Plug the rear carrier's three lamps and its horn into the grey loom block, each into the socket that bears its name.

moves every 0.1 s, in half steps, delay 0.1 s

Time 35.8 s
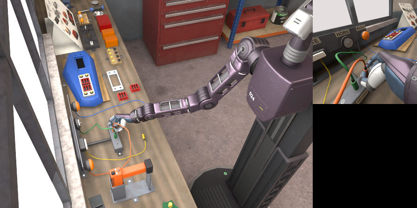C549 R458788459444560442427497568000t516530588i515548591m506537553r491536547l481535543e565748476

R503498499513500498500t502519489i505481485
R502498497514500497500
R502500497514500497500t501517490i504482487
R502504497t501516491i504483488
R504508498t500512494i503486491m500501499r500501499l500500499
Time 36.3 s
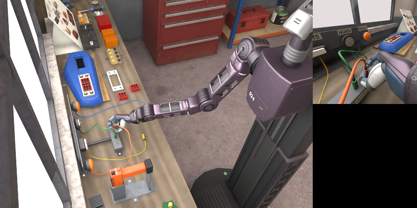C549 R458788458446566448426492567000t517530588i515548591m506537553r491536547l481535543e565748473

R504512498t500510495i503488492
R504516498t500512494i503486491
R504520498t500515493i504484489l501500500
R504522498t500516492i504482488m500499501r500499500
R507526497t501518490i505480486
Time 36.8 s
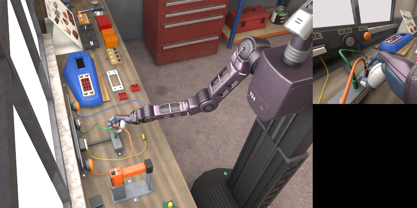C549 R458789458445566449427491567000t517531587i515548591m506538552r491537546l481535542e564747472

R507528497l500500501
R505530499
R505526499t500516491i504484489
Rt500517490i504484489m500500501
R509516501i504483488
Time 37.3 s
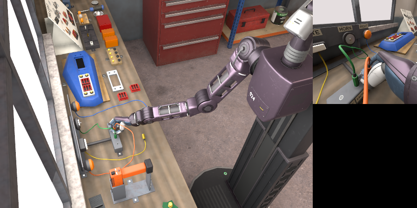C549 R458792457445566449426490567000t519535587i516543589m506538552r491536547l481535543e563747471

R508510502t500518488i504482487
R507502504i505481486
R506494506t500519486i505481485
R506490506t500520485i505481483
R505490503t500521484i505481483
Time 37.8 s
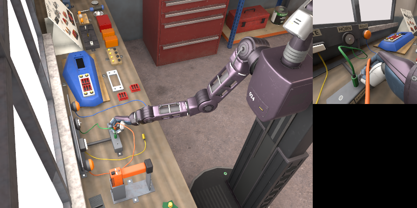C549 R458791458446567449426492567000t519535589i516541591m506538552r491536547l481535543e564747471

hold
Rt500520485i505482484
Rt499515490i503486489
R501498498t498510494i502490493r500501499l500500499
Rt498509495i502491494
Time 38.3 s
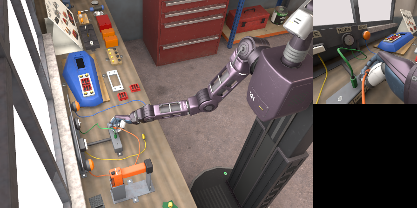C549 R459790459446567449427492567000t519536590i516542591m506538552r491536547l481535543e565747472

Rt498510494i502490493r500500501l501500500
Rr500500501
hold
hold
R514494504503498499500
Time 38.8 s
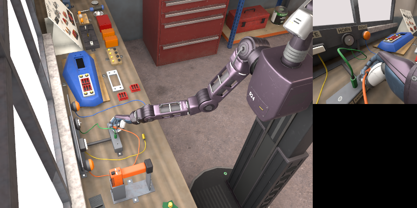C549 R459790459446567449426492567000t519536590i516542591m506538552r491537547l482535542e565747472

R529492510507496497500
R539494517512494496500
R541498518516492493500
R536502517521488492500
R526506516526484488500e510498546
